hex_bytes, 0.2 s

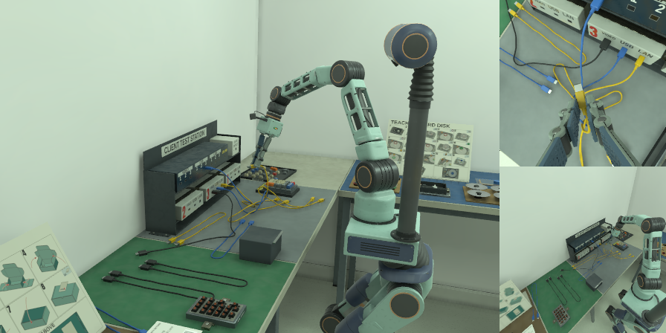R 36 527 1942, -33 93 -18, -45 1 89, 13. Base. Camera 1536, 0 27 96, 100 -2 0

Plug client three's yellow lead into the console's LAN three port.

8789E47EB6D9809AC6FFF800800800
